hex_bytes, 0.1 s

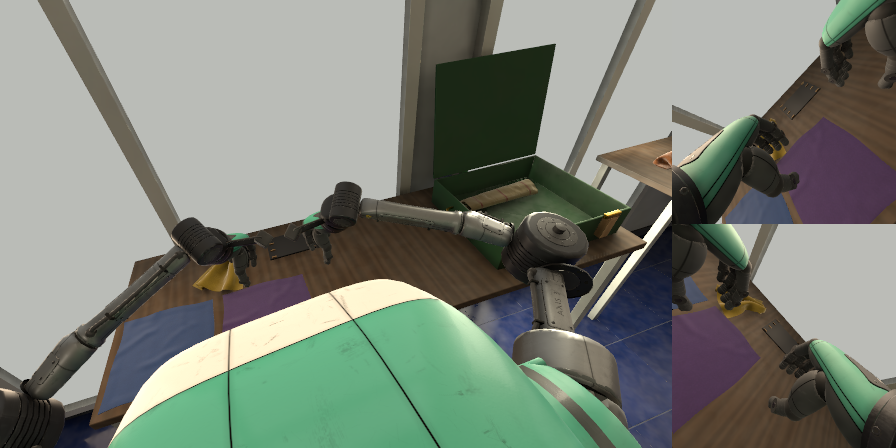R -81 523 535, -1 100 1, -54 -1 84, 44, tips 15 17 125, 21 77 126, 4 76 125, -13 77 122, -28 79 109. L -242 522 485, 0 100 1, 5 1 -100, 43, tips 15 -18 124, 21 -76 125, 4 -76 125, -13 -77 122, -28 -79 109. Base. Camera 700, -5 63 77, 100 8 0

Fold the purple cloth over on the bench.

8008008008008008008B28008008008008008008008008008008008008008008008008008008008008008C18008008008008008008008008008008008008008008007ED8BD803
